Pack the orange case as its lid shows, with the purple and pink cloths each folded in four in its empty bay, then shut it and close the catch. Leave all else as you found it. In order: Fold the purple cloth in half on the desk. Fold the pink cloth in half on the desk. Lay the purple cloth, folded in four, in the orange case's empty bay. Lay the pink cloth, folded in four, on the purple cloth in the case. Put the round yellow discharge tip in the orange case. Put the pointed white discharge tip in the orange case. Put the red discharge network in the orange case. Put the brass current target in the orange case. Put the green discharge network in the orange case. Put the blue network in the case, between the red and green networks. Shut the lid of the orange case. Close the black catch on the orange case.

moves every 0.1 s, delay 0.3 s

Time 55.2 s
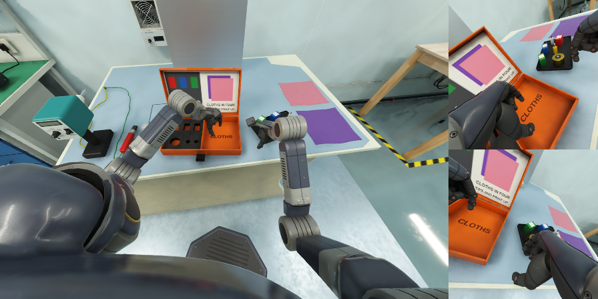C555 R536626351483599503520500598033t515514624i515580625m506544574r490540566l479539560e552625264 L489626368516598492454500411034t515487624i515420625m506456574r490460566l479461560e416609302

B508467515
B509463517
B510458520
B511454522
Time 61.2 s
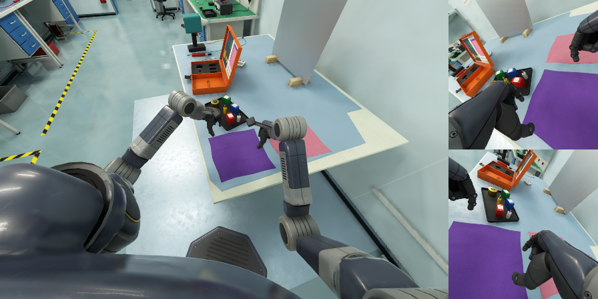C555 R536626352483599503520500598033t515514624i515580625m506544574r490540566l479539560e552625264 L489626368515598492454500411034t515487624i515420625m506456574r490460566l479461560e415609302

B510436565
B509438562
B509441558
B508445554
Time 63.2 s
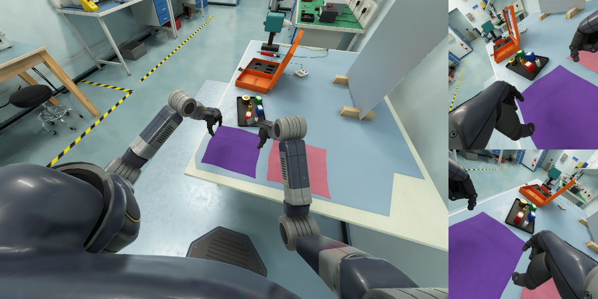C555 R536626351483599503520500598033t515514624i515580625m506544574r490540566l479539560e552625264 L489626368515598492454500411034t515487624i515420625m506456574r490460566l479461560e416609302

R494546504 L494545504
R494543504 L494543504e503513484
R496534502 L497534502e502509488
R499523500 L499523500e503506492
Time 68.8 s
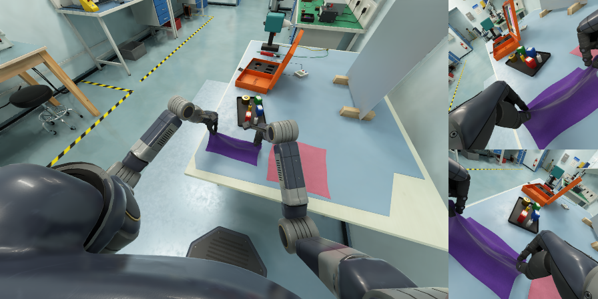C555 R534632354483599503519500598000t514535625i518549625m506545563r489542557l478541552e551625264 L486632370515598492454500411000t516464625i517450625m506455562r490457556l478458551e415611300

R485481528500498500500 L483481523500498500500e495481514
R484505523500497500500 L482506519500498500500e495495501
R485522505t502512496i501488495 L484522502e495511486
R488528481t502514495i501487494r500501499 L487528479e494523472
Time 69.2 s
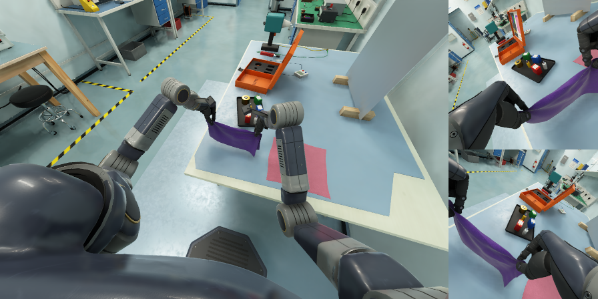C555 R530616360483599503518500598000t514535625i518549625m506545563r489542557l478541552e549616277 L483616376516599493456500410000t516464625i517450625m506455562r490457556l478458551e414602308

R488527464t502512496i501488495m500500499l500500499 L489528463e493528461
R487525457t502510497i502490496 L488525457e496528455
R487525457t502511497i502489496 L487524457e500527452
R488527459t502513496i502487495 L488527459e506527450
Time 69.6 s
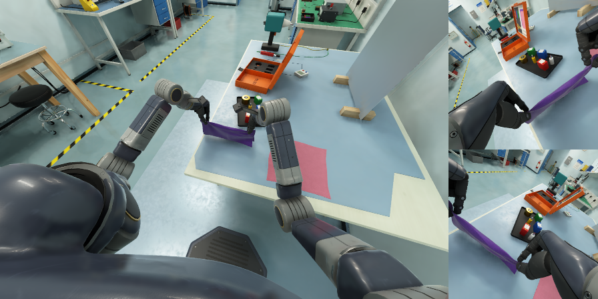C555 R523626356483599502516500599000t513536625i517549625m506545563r490543556l478541551e548622269 L476626370516598493457500410000t516464625i517450625m506455562r490457556l478458551e411610297

R489529462t502511497i502489496 L490530463e513526449
R490531466t502511497i502491496 L491531466e521523448
R491531470m500500501 L491530470e525519451
R493527474l501500501 L492527474e525514458
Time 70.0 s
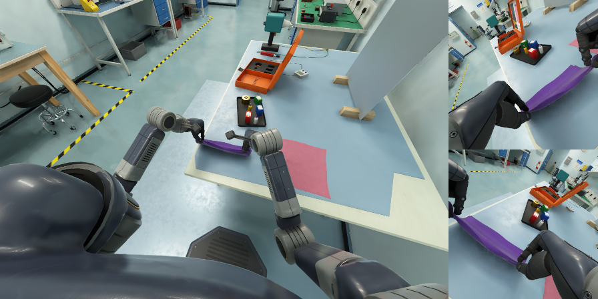C555 R518638339483599503516500599000t513535625i517548625m506545563r490543556l478541551e549630251 L470638353516598493457501409000t516464625i517450625m506455562r490457556l478458551e414622274

R495519482r500500501 L494519481e518508471
R498508492
R499502498
R500501500
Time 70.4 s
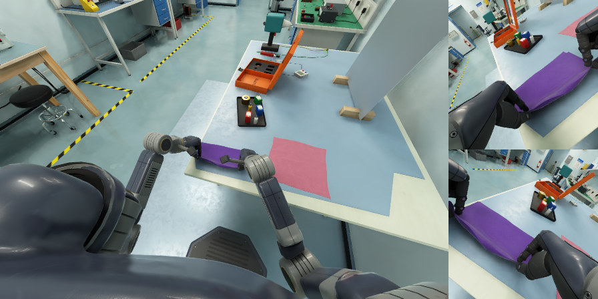C555 R515648329483599503516500599000t514534625i518547624m506545563r490543556l478541551e551633238 L468648343516598493457501410000t516464625i517450625m506455562r490457556l478458551e424629255

L500501499
hold
Rt501509497i500495498m500500501 L500500499500499500500t501482493i503515493m500500501r500500501
R500500499t501497499i498510502m500499505r500498503l501499503 Lt500498498i500498500m500501505r500502503l501502502
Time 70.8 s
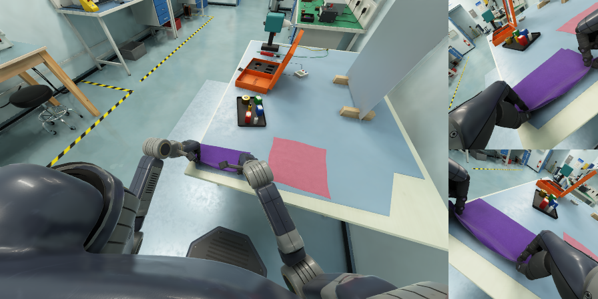C555 R515649328483599503516500599000t514534625i518547624m506545563r490543557l478541552e551633237 L467649342516599493457500410000t516464625i517450625m506455562r490457556l478458551e424629255

R500497499t501484500i497529503m500498508r501496505l500499503 L500498499t499516499i498477501m500502508r500502505l500501504
R500494500t501480500i497531502m500500506r500499505l501498506 L500494499t499523499i498470500m500500506r500502508l500502505
R504484500i499525499m500500506r500500503l500499505 L504484500t500522500i499473499m500500504
R511470500i500511498m500500502r500500502 L511470500t500511500i500487499m500500502r500500504l501500502
R523470500m500500502r500500502 L523469500i500497500m500500504r500500502l501500502
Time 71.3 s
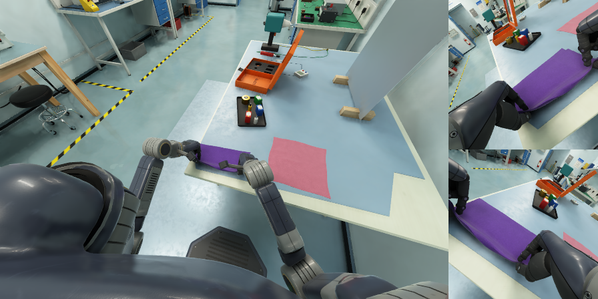C555 R515648328483599503516500599020t515522625i515569628m506543571r490540561l478540555e551633238 L467648342516599493458500409017t515476624i515432626m506457570r490460561l478460555e424629255

R538484500m500500501r500500502l501500501 L539484501
R548497501r500500502 L549497502500501500500l500500502e500496533
R551502501500501501500r500500502 L552501502e504495535
R551503501 L551502502e509495536
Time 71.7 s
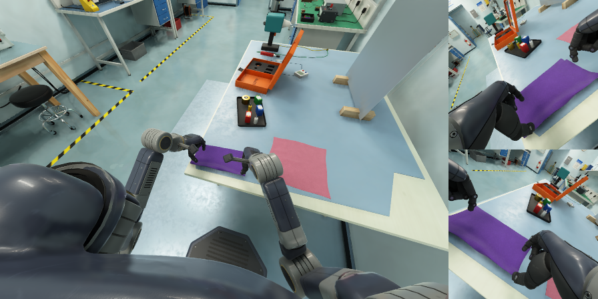C555 R522637328483599503516500599034t515513625i515580626m506544573r490540564l478539559e551633241 L475637342516599493458500409034t515487624i515419625m506456573r490460565l478461557e422627267

R551503501 L551503502l501500501e513494536
R551503501 L552503502e516492537
R551503501 L552503502e520490537
R551503501 L551502502e524489536
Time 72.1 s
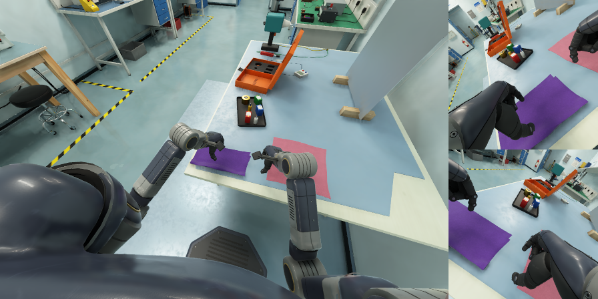C555 R547638329482598503517500599034t515513625i515580626m506544574r490540566l479539559e552633238 L500637344515599492457499410034t515487624i515420625m506456574r490460566l478461559e425625283

R550503501 L551502501e527488534
R550503501500501499500 L551503501e531487531
R550503501 L551503501500501499500e534486528
R551503501 L551502501e536485524
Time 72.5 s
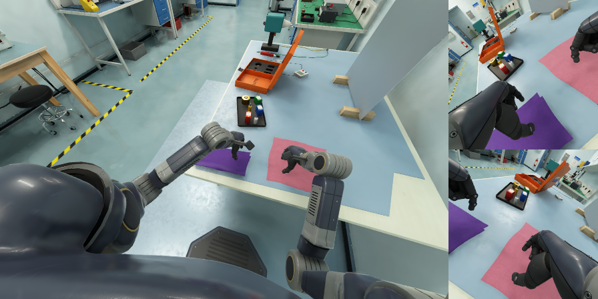C555 R567639329482598503517500599034t515513625i515580626m506544574r490540566l479539559e555632242 L519638345515599492457500410034t515487624i515420625m506456574r490460566l479461559e435620300

R551502501 L551502502e539484520
R548502501500501500500 L549502502e539484516
R545503501 L546502501e537484512
R535502501 L535502501e529487507
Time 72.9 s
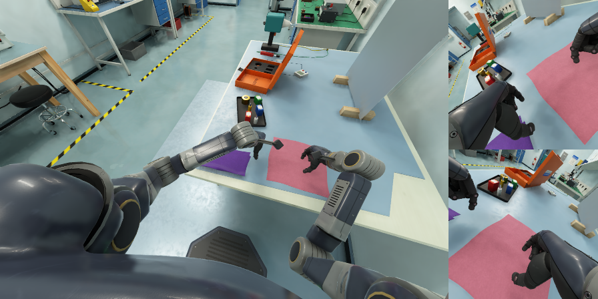C555 R589640330483598503517500599034t515513625i515580626m506544574r490540566l479539559e560630250 L542639346515598492457499410034t515487624i515420625m506456574r490460566l479461559e451613311

R520501500 L519501500
R507500499 L506501499
hold
L499501500
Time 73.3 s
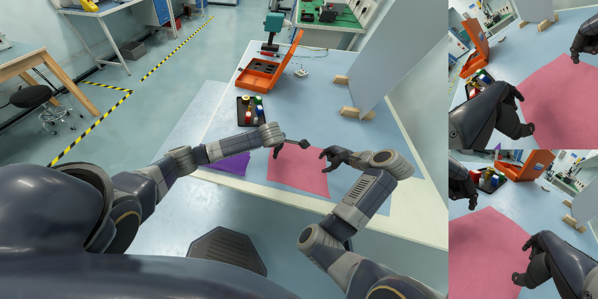C555 R607641330482598503518500598034t515513625i515580626m506544574r490540566l479539559e566627255 L560640346515598492457499410034t515487624i515420625m506456574r490460566l479461559e464607314

hold
hold
hold
hold
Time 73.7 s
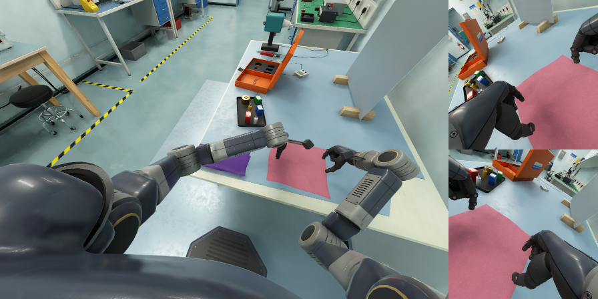C555 R608640330483598503518500598034t515513625i515580626m506544574r490540566l479539559e566627256 L561640347516598492457500410034t515487624i515420625m506456574r490460566l479461559e465607314

R498500500 L498500499
hold
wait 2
R500510500500501500500 L500512502500502500500
R500520501 L500522504501503500500
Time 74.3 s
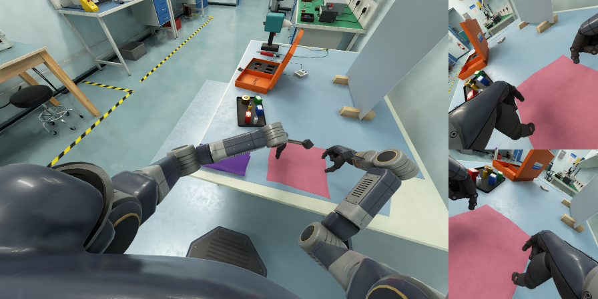C555 R607640331483598503518500598034t515513625i515580626m506544574r490540566l479539559e566627255 L560640347516598492457500410034t515487624i515420625m506456574r490460566l479461559e464607314

R499523501 L499524503
R499520500 L499520500
R499513499 L499514499500500500500
R499508499 L500508499
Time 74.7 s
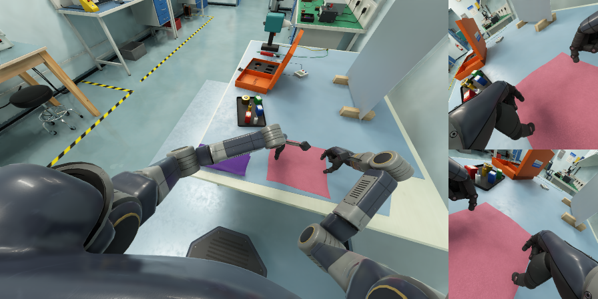C555 R607647331483598503519500598034t515513625i515580626m506544574r490540566l479539559e565628253 L560647348515599492454500411034t515487624i515420625m506456574r490460566l479461559e463609313

L500504499
L499502499
R500503500
hold
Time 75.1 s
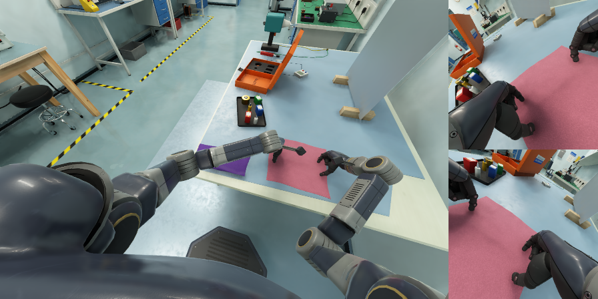C555 R607650331483598503519500598034t515513625i515580626m506544574r490540566l479539559e564629252 L561651348515599492454500411034t515487624i515420625m506456574r490460566l479461559e464610312

Rt500504500i499496500 Lt500496500i500504500
Rt500505500i499495500 Lt500495500i500505500
R499504499i500495500 L500503500i500505500
Rt500505500i500494500 Lt500496500i500505500
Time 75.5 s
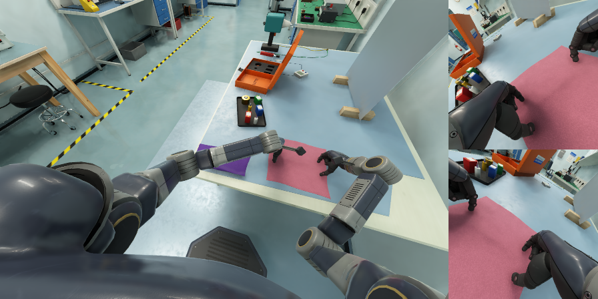C555 R608650332483598503519500598034t515513625i515580626m506544574r490540566l479539559e564629253 L560651348515599492454500411033t515486624i515420625m506456574r490460566l479461559e463610312

Ri500494500 Lt500496500i500505500
Rt500505500i500494500 Lt500495500i500505500
Rt500506500i500494500 Li500506500
Ri500493500 Lt500495500i500506500
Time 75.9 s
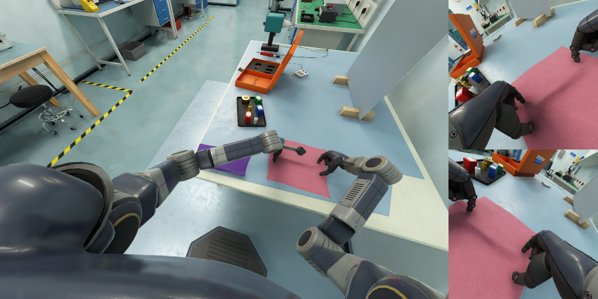C555 R607650332483598503519500598029t515515625i515574626m506544574r490540566l479539559e564629253 L561651348515598492454500411027t515484625i515427626m506456574r490460566l479461559e464610312

Rt500506499i500493499 Lt500495500i500506500
Rt500507499i500493499 Lt500495500i500506500
Rt500507500i500494500 Lt500494500i500506500
Rt500506500 Lt499494500i500507500
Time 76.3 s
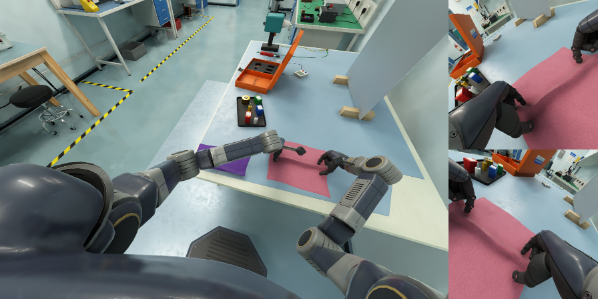C555 R607650332483598503519500598023t515518625i515568626m506544574r490540566l479539559e564629253 L561651348515598492454500411022t516481625i516433626m506456574r490460566l479461559e464610312

Rt500506500i500495500 Lt499494500i500507500
Rt500507500i501494500 Lt499493499i500507499
Rt500507500i501494500 Lt500493499i501507499
Rt500508500i501494500 Lt500494500i501506500
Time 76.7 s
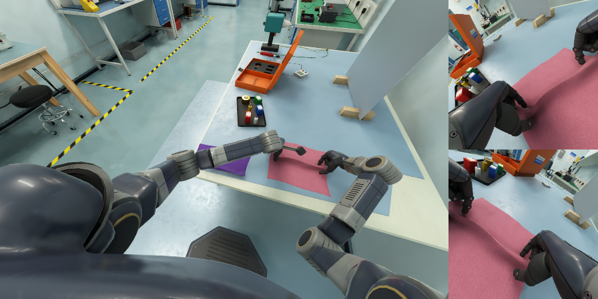C555 R607650332483598503519500598016t515523625i516562626m506544574r490540566l479539559e564629253 L561651348516598492454500411013t516476625i516440626m506456574r490460566l479461559e464610312

Rt500509499i501493500 Lt499495500
Rt499510499i500494499 Lt499495500i501505499
R500505500501500500500t499510499i500494499 Lt499494500i501506498
Rt499509499i500495499 Lt499494500
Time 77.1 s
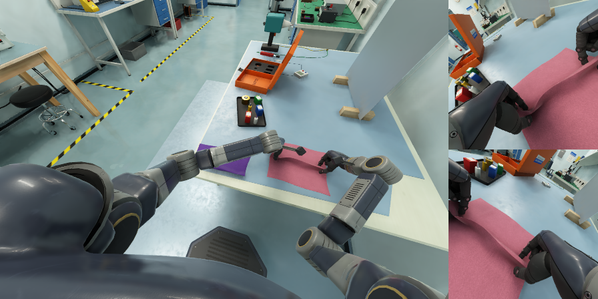C554 R608650332483598503519500598007t516527625i517554626m506544574r490540566l479539559e565629253 L561651348515598492454500411003t516470625i517447626m506456574r490460566l479461559e464610312

Rt500509499 Lt499493500
Rt499508499i500497499 Lt499492499
Rt499508499 Lt499497499
Rt499509499
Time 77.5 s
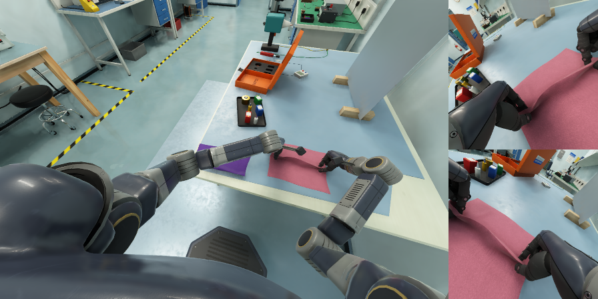C554 R608650332483598504519500598000t516533625i517549625m506544574r490540566l479539559e564629253 L561651348515598492454500411000t516466625i517451625m506456574r490460566l479461559e464610312

Rt500508498i501495499 Lt500495498i500499500
Rt500515495i502488495m500500498r500500498l500500498 Lt500488497i500505498m500500499r500500499l500500499
R499504500t501521492i503482492m500500497r500500497 L499503500t501482495i502511496m500500497r500500497l500500497
R499499500t501522492i504480491m500500497l500500497 L499497500t501479493i503516493
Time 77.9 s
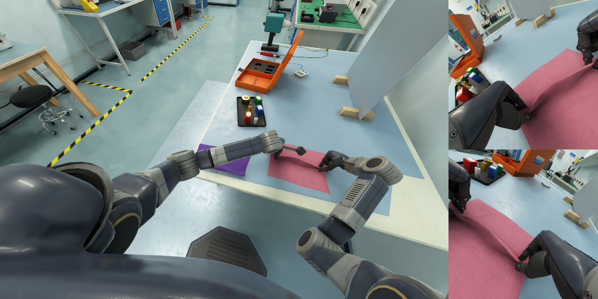C554 R608650332483598504519500598000t516535626i517550625m506544574r490540566l479539559e564629253 L561651348515598492454500411000t516465625i517449625m506456574r490460566l479461559e464610312

R499491500m500500497r500500497 L499490500m500500497r500500497l501500497
R500477500m500500497r500500497l501501498 L500477500i503517493m500500497r500500497l501499498e500491509
R500467499t501517494i503486494m500500497r500500497l501501498 L499467499m500500497l501499498e501487511
R499464499t500513496i502491496m500500497r500500497l501501498 L499464499m500500497r500500497l500500498e503487510
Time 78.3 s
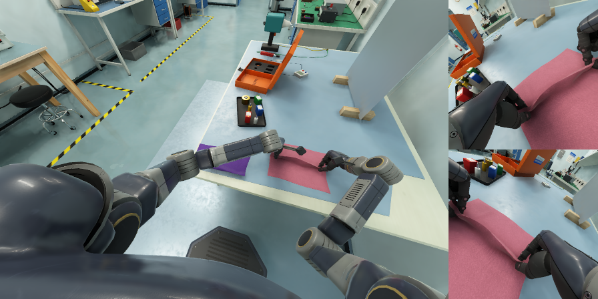C555 R607647331483598504519500598000t516535626i517548625m506544570r490540562l479539556e564628253 L560647348515599492454500411000t515463625i517449625m506456571r490460562l479460556e463610312

R499468499m500500497l500500498 L500468499m500500497l500500498e504488509
R500481499i502490496m500500497r500501497l500500498 L500482498t502479492m500500497r500499497l500500498
Rm500500497l500500498 L500494499m500500497l500499498
Rm500501498l500501498 Lm500500497r500499498
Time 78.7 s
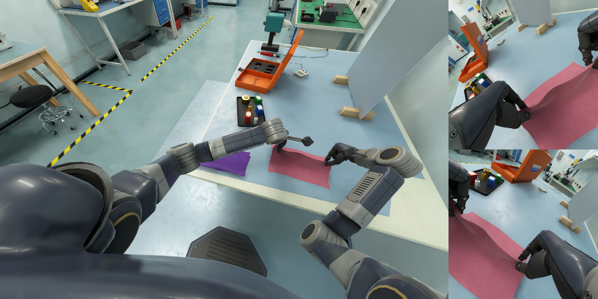C555 R607634331483598504519499598000t516535625i517550625m506544567r490540559l479540554e568626258 L560634348515599492454500411000t515463625i517449625m506456567r490460560l479460554e464605317

Rr499501499 Lm500499498r500499498l500499499
Rr499502499 Ll500499499
Lm500499499r500499499
R499488500 L499489500r500498499
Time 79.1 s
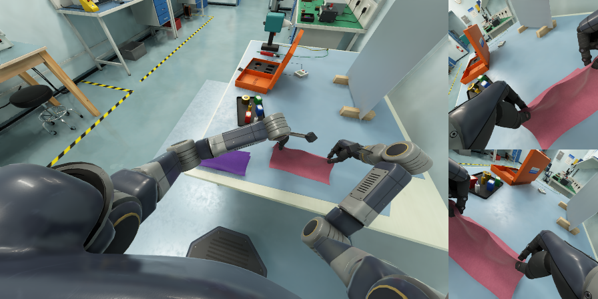C555 R607632331483598504519500598000t516535625i518550625m506545564r490542557l479541552e568625259 L560632348515599492454500411000t515463625i517449625m506455563r490459557l478459552e465604317

R498466501 L498467500
R491457509 L490456506
R479463520500499500500 L477463517500498500500
R470480528500498500500 L468480524e480493509
R467499528500497500500 L466499523500498500500e474502503
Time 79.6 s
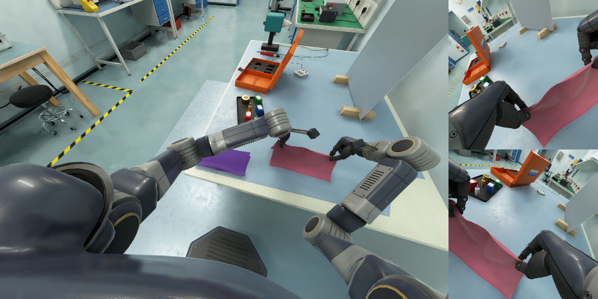C555 R606621333483598504519499598000t516535625i518550625m506545564r490543556l478541551e571621265 L559620349515599492454500411000t515463625i517449625m506455563r490457556l478458551e465600320

R472516512 L472516509500498500500e476513494
R482528488 L482529486e481522486
R488531468 L488532467
R488528457 L487528457
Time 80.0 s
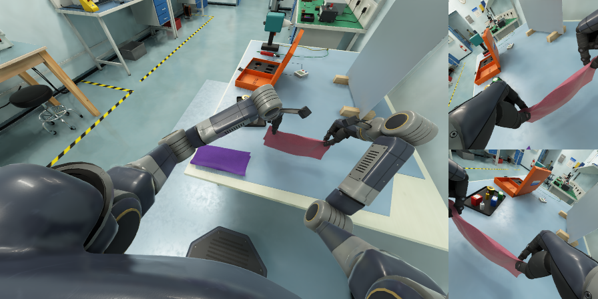C555 R593618343483598503516500599000t516535625i518550625m506545564r490543557l478541551e569620268 L546618357516598493457500410000t515463625i517449625m506455563r490457556l478458551e456601320

R487526454 L486525455
R487527456t500514496i501488495 L487527457e486524473
R488530460t500512497i501489496m500500499 L488531460e485523471
R489533464 L489534464e486523467
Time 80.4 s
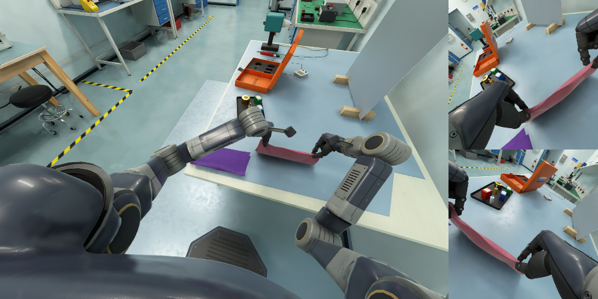C555 R588631327483598504516499599000t516535625i518550625m506545564r490543557l478541551e560630251 L540631341516598493457501410000t515463625i517449625m506455563r490457556l478458551e449613310

R490532468 L490532468e488520466
R491528473m500500501 L492528472e490516468
R494520481 L494520481
R497509491 L498509491
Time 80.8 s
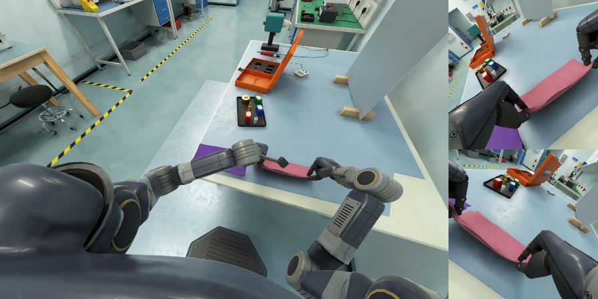C555 R583643312483598504516499599000t515535626i517549625m506545563r490543557l478541551e550634230 L535643327516598493458501409000t515463625i517449625m506455563r490457556l478458551e442623296

hold
R500501500
L499501500
hold
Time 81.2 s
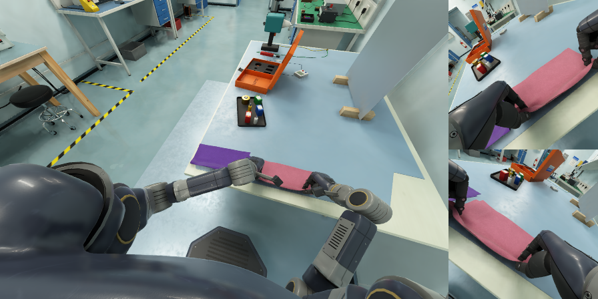C555 R581649306483598504516499599000t515535626i517549625m506545564r490543557l478541551e547633223 L534649320516598493457501410000t515463625i517449625m506455563r490457556l478458551e440626290

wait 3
R500501500
hold
R500501499
R500501499
hold
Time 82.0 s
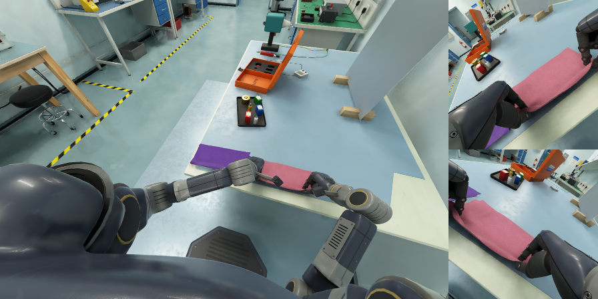C555 R581649306483598503516499599000t515535626i517549625m506545564r490543557l478541551e547633223 L534649320516598493457500410000t515463625i517449625m506455563r490457556l478458551e440626290

Ri502490496 Lt502480493
Rt500504498i500500499m500499502r500499502l500500501 L500500499t501490496i501506497m500501503r500501502l500501501
R500499499t500490499i499518502m500499507r500499504l501498505 L500498499t500509499i499486501m500502507r500502506l501501503
R500495499t500481499i498530502m500499508r500499506l501498507 L500495500t500522499i498472500m500501507l501503506
R499490500t499480499i498529500m500499507r500499504 L500491500t500525500i499470500m500502505r500501508l501502507
R496478501r500500502l500500504 L499484499t500517500i499482499m500500502
R491467502500499502500m500500502r500500502l500500502 L499477499499501499500t500506500m500500504r500501503
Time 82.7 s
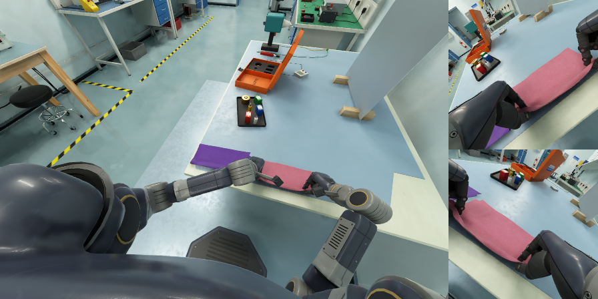C555 R581648306483598503516499599012t515526625i516563627m506543570r490541561l479540556e547633224 L534648320516598493457500410009t515470624i516437626m506456569r490459561l479460554e441626290

R478474504500497504500t500498500m500501501r500500502 L500478498498502497500r500500501l500500501
R465487507500496506500r500500502 L501483497498503495500
R458495509500495508500 L501489496497503493500
R457498509501495508500r500499501 L501493496496504492500e492502495
